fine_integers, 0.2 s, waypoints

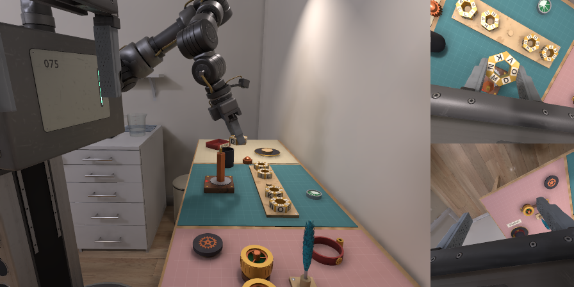R 421 -318 1125, 0 0 -100, 0 100 0, 110. L 499 185 962, 36 19 -91, 47 -88 1, 47. Base. Camera 609 -506 1138, -24 93 -27, 97 25 1
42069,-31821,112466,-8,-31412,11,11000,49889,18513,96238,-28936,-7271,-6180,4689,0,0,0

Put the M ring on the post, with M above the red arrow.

42057,-31847,112479,-10,-31421,-7,11000,46098,17514,95787,-27245,-10769,-5779,3568,-23,0,-3
